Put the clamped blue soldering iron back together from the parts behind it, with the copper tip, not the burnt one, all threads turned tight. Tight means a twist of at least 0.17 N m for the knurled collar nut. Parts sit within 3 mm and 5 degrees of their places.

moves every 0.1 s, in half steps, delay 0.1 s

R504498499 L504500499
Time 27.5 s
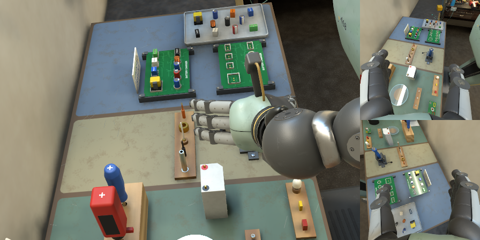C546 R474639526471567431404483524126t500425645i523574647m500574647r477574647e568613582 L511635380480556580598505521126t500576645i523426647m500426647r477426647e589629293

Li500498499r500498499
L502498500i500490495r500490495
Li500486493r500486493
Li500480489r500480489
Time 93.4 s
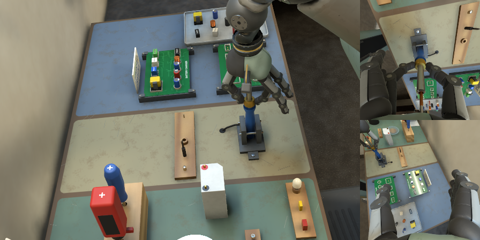C546 R474639526471567431404483524126t500425645i523574647m500574647r477574647e568613582 L517685437501600504405500531019t500520645i523422645m500483646r477416643e528567373

L502498500501610506500e515486516
L502498500501610506500
L502498502501610506500
L502500502501608504500e515486517
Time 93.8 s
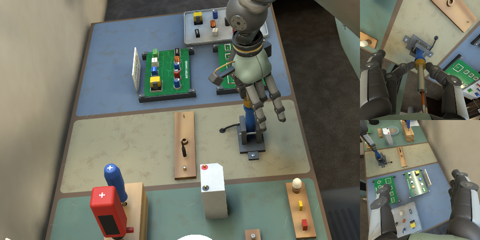C546 R474639526471567431404483524126t500425645i523574647m500574647r477574647e568613582 L517685437501600504458497591019t500520645i523422645m500483646r477416643e532564375

L502500502501610506500
L504498501501610506500
L504498501501610506500e515488517
L504500501501612504500
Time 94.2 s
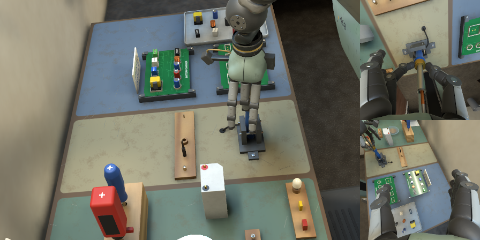C546 R474639526471567431404483524126t500425645i523574647m500574647r477574647e568613582 L517685437500600503538497593019t500520645i523422645m500483646r477416643e535561379

L504500499501610504500
L504500499501610504500e515488517
L504500499501610506500t500495498m500509497
L504500499501610506500t500499500m500500501
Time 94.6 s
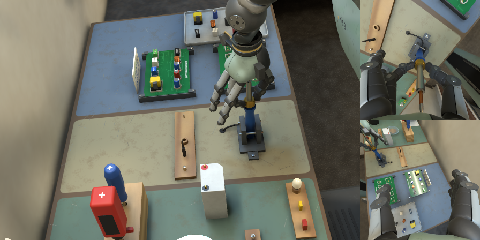C546 R474639526471567431404483524126t500425645i523574647m500574647r477574647e568613582 L517685437501600503594498535019t500519645i523422645m500483646r477416643e539558382

L504498499500586502500t500501500m500499500e513492516
L504500499500542500500t500501500
Lt500502500m500500499
Lm500500499
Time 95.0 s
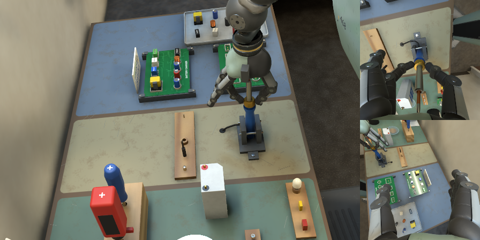C546 R474639527471567431404483524126t500425645i523574647m500574647r477574647e568613582 L517685438501600503597500476023t500520645i523422645m500480647r477416643e542557385

Lt500504500m500497500
Lt500503500m500497500
L502498498
L502498498500476500500i500490495r500492495
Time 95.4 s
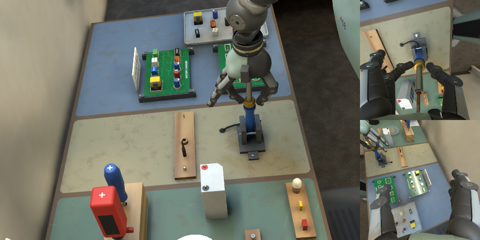C546 R474639527471567431404483524126t500425645i523574647m500574647r477574647e568613582 L517685438501600504597500476028t500523645i523422645m500478647r477416643e542557385

L502498498500432498500t500501500i500486492r500489493
L502498498501400496500i500483490r500489492e483512485
L502498498501392496500t500501500i500487491r500491493
L502498498499390496500i500490492r500492493
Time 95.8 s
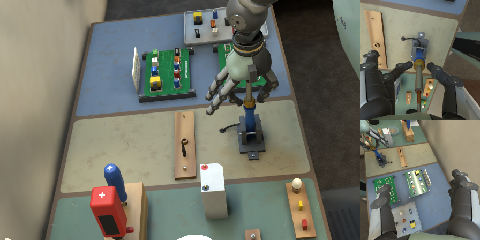C546 R474639527471567431404483524126t500425645i523574647m500574647r477574647e568613582 L517685438501600504598499519030t500524645i523409638m500477647r477407637e540558383

L504500499499392494500r500493494e482514489
L502500500501390494500i500495495
L502498498499390496500
L502498498499390496500i500494495e482512491
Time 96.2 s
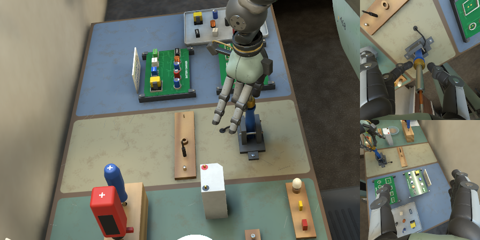C546 R474639527471567431404483524126t500425645i523574647m500574647r477574647e568613582 L517685438501600504553496585031t500525645i523403634m500477647r477399630e536561379

L504500499499390496500
L502500500501392496500i500497497e484514491
L502498498501390496500i500498498
L502498498499390494500
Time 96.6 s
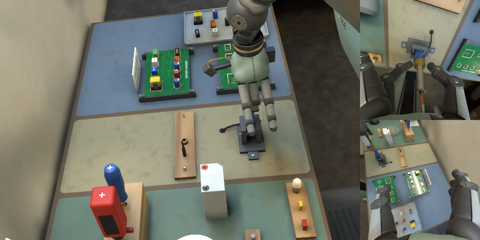C546 R474639527471567431404483524126t500425645i523574647m500574647r477574647e568613582 L517685438500600504474496596031t500525645i523399630m500477647r477398630e532564376

L502500498499390494500e482516493
L502500500499390496500i500499499
L504498497499390496500
L504498497501390494500e486516490
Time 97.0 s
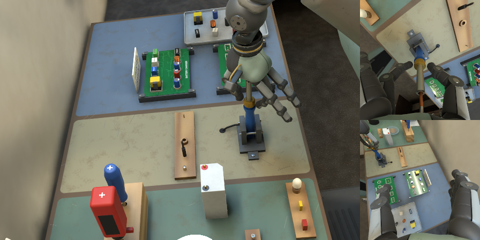C546 R474639526471567431404483524126t500425645i523574647m500574647r477574647e568613582 L517685438500600504411499546031t500525645i523398630m500477647r477398630e529567373

L502500498501390494500
L502498498499390496500
L502498500499392496500e487516494
L502500500499390496500
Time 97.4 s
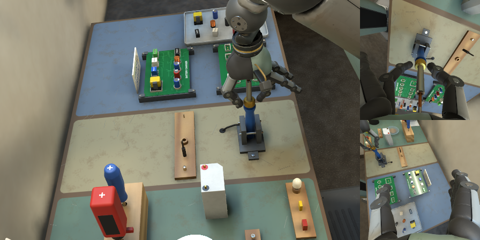C546 R474639526471567431404483524126t500425645i523574647m500574647r477574647e568613582 L517685437501600504406502466031t500525645i523398629m500477647r477398630e525571371

L502498500499390496500e487516494
L502498498501390494500
L502498498501390494500e486516492
L502500498499390496500
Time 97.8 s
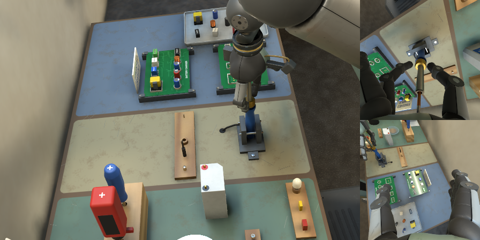C546 R474639527471567431404483524126t500425645i523574647m500574647r477574647e568613582 L517685438501600504462504408031t500525645i523398629m500477647r477398630e523575369

L502500500499392496500e489514498
L504500499501392496500t500497500m500504500
L504498497501390496500t500495500m500505500
L504498497499416496500m500505500e489512498
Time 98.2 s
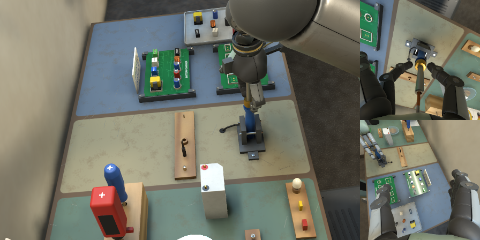C546 R474639527471567431404483524126t500425645i523574647m500574647r477574647e568613582 L517685438500600504542503409030t500525645i523398629m500477647r477398630e520578367

L502498498500458498500t500495500m500506500
Lt500495500m500501500
Lt500498499m500504498
L502500498t500494498i500504503m500510496r500503503
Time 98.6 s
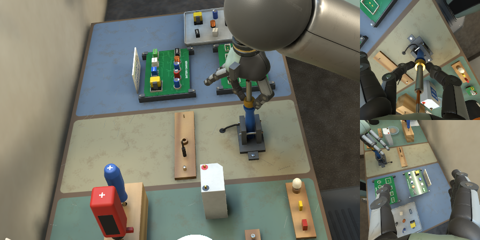C546 R474639527471567431404483524126t500425645i523574647m500574647r477574647e568613582 L517685438500600504573502432022t500521645i523398629m500481647r477398630e519579367

L502500498500526500500t500491496i500506505m500517493r500506505
L502498498500568502500t500490496i500506505r500506505e507490507
L502498498501598506500t500490496i500506505m500517494r500506505
L502498498501608506500i500506505m500516494r500506505e512482510
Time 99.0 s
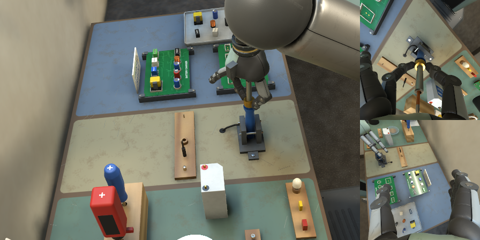C546 R474639527471567431404483524126t500425645i523574647m500574647r477574647e568613582 L517685438501600504555503417020t500520645i523402633m500482646r477403633e520579367

L502498500501610506500i500507505r500507505
L502498500501608506500i500507504r500507505
L502498500501608504500i500507504e512484512
L502498500499612504500i500507504r500505503
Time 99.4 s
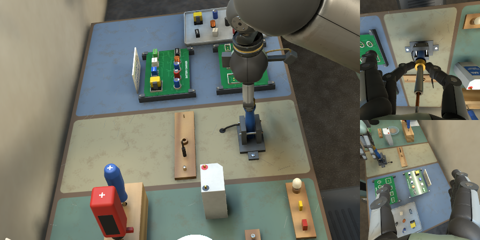C546 R474639526471567431404483524126t500425645i523574647m500574647r477574647e568613582 L517685438500600504477504403019t500520645i523410639m500483646r477410639e522575368

L502498500501610506500i500507504r500503502
L502498500501610506500i500507504e514484510
L502498500501608506500
L502498500501610506500e515482514
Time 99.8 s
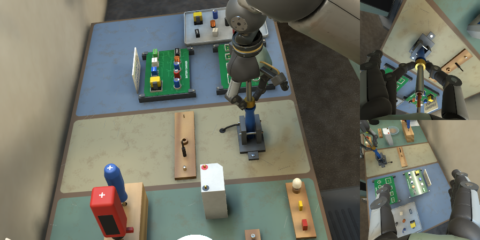C546 R474639526471567431404483524126t500425645i523574647m500574647r477574647e568613582 L517685437501600504413503451019t500520645i523418643m500483646r477414642e525572370

L502498500501608506500
L502498500501608506500t500489496i500501500r500499499
L502498500501610506500e515484516
L502498500501610504500
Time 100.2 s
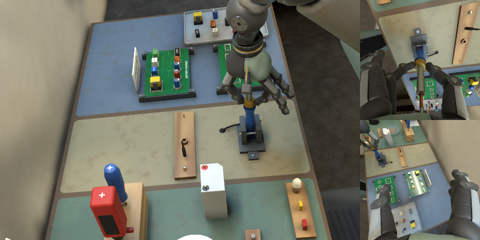C546 R474639526471567431404483524126t500425645i523574647m500574647r477574647e568613582 L517685437501600504405499531019t500520645i523421645m500483646r477414642e528568372

L502498502501612506500i500501500r500502501
L502498502501610506500r500504502e515486516
L504498501501610506500
L504498501501610506500e517486517
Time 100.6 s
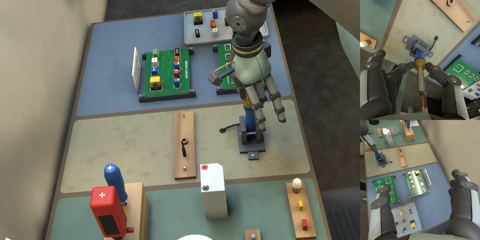C546 R474639526471567431404483524126t500425645i523574647m500574647r477574647e568613582 L517685437501600504458497591019t500520644i523422645m500482646r477415642e531565376

L504498499501608506500r500503501
L504498499501608504500e515486516
L504498499501610504500r500503501
L504500499501610504500r500503501
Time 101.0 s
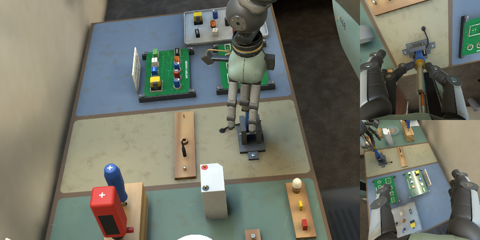C546 R474639527471567431404483524126t500425645i523574647m500574647r477574647e568613582 L517685437500600503538497592019t500519644i523423645m500482646r477419644e535561379

L504498499501610506500e517488517
L504498499501610504500
L506498499501610504500t500495498m500508497e518488519
L504498499501610504500t500500501m500501500r500499500
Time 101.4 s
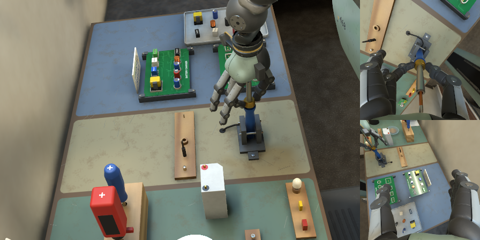C546 R474639526471567431404483524126t500425645i523574647m500574647r477574647e568613582 L517685437500600503594499535019t500519644i523423645m500482646r477422645e539559383

L504498497501586504500t500501500m500499500
L504498497500542502500t500501500
Lt500501499
L502500498t500502500m500500499
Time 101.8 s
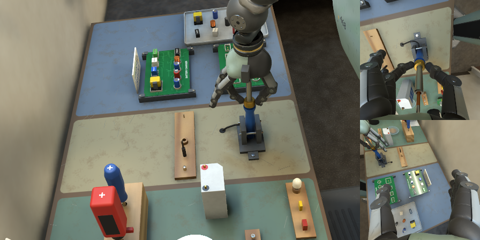C546 R474639527471567431404483524126t500425645i523574647m500574647r477574647e568613582 L517685438500600504597501476023t500521645i523423645m500480647r477421644e541557385

Lt500503500m500498500
Lm500497500
L502498498502476498500
L502498498501432496500t500502500i500488494r500489494e490506492
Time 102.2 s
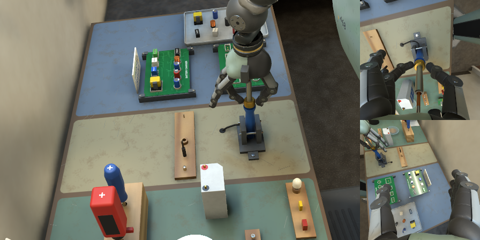C546 R474639527471567431404483524126t500425645i523574647m500574647r477574647e568613582 L517685438500600503597500476027t500523645i523423645m500478646r477421645e541557385

L502500498499400496500i500483491r500486492
L502500500499390496500i500486492r500486492
L502498500499392496500i500487491r500487491
L504498497499392496500i500490492r500490492e483512487
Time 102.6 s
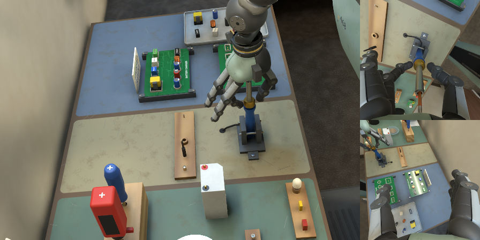C546 R474639527471567431404483524126t500425645i523574647m500574647r477574647e568613582 L517686438501600504592498539030t500524645i523409638m500477647r477408638e538559382

L504498497501392496500r500494495
L502498498501390496500i500495496r500496497e483512487
L502500498499388494500r500497497
L502500500499392494500
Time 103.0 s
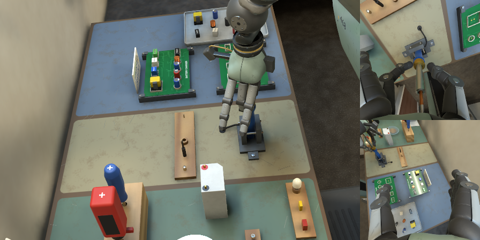C546 R474639527471567431404483524126t500425645i523574647m500574647r477574647e568613582 L517685437500600504533496594030t500525645i523399630m500477647r477400631e535562378

L502498500499390496500r500497497e484516491
L502498498499390496500
L502498498499390496500e486514490
L502500498501390496500
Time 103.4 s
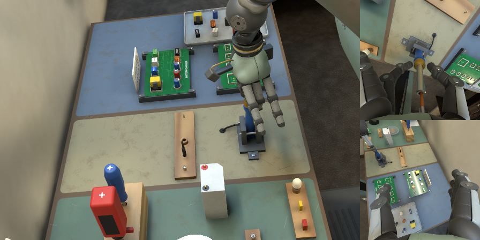C546 R474639527471567431404483524126t500425645i523574647m500574647r477574647e568613582 L517685438501600504455497589030t500525645i523397629m500477647r477400631e531565375

L502500500501392496500e484514491
L504500497499390494500
L502498498499392494500
L502498500499392496500e486516492
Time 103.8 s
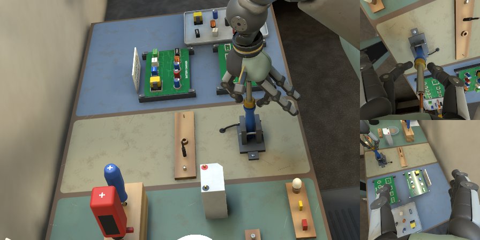C546 R474639527471567431404483524126t500425645i523574647m500574647r477574647e568613582 L517685438501600504403500526030t500525645i523397629m500477647r477399631e527568373

L502498500499390496500
L504500497501390496500e486514492
L502498498501390496500
L502498498499390494500
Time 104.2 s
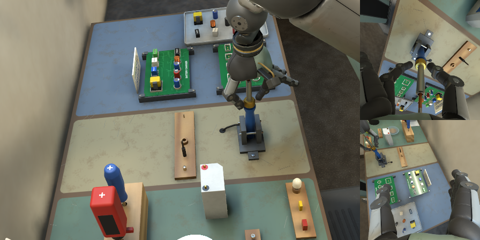C546 R474639527471567431404483524126t500425645i523574647m500574647r477574647e568613582 L517685438500600504415502448030t500525645i523397629m500477647r477399631e525572370

L502500498499392494500e487518494
L502500500501390496500
L504498497501392496500e491514494
L504498497499392494500
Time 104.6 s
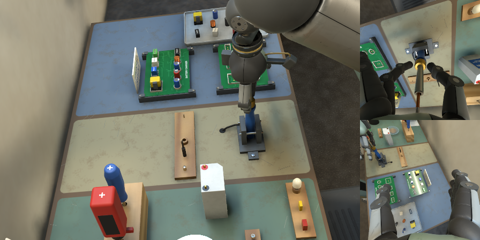C546 R474639527471567431404483524126t500425645i523574647m500574647r477574647e568613582 L517686438500600504482504402030t500525645i523397629m500477647r477399631e521576368

L502498498499390494500t500497500m500503500r500498498
L502500498499388496500t500496500m500505500e489516496
L502500500500416498500t500496500
L502498500500460498500t500496500m500505500
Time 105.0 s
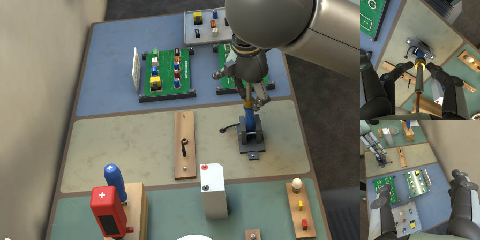C546 R474639527471567431404483524126t500425645i523574647m500574647r477574647e568613582 L517685437501600504560502420026t500523645i523397629m500479647r477400631e519579367

Lt500498500m500505500
Lm500503499
Lt500494498i500502502m500509497r500499499
L504500497500526502500t500490496i500506505m500514494r500503502
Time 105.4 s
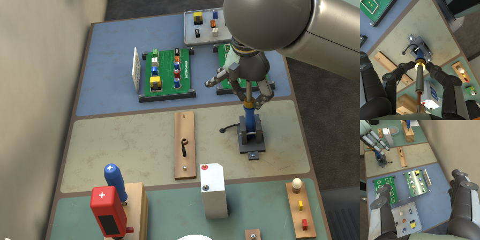C546 R474639527471567431404483524126t500425645i523574647m500574647r477574647e568613582 L517685438501600503573502432022t500521645i523397629m500482647r477400632e519580367

L504500497501570504500t500489496i500508506m500515494r500506504
L504498497501598506500t500489497i500507506m500516494r500506505e511484506
L502498498501608506500i500506505r500504503
L502498500501610504500t500490497i500507505e512482510
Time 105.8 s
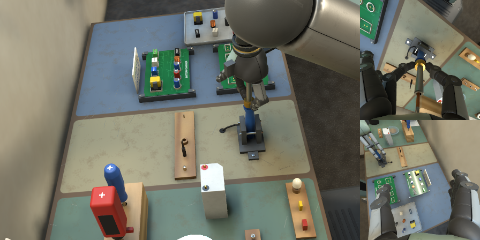C546 R474639527471567431404483524126t500425645i523574647m500574647r477574647e568613582 L517686438500600504538503407019t500520644i523404635m500483646r477409638e520578367

L502498500501610504500r500502501
L502498500501610506500e512482512
L502498500501610506500i500504502r500501501
L502498500501610506500i500504503r500503502
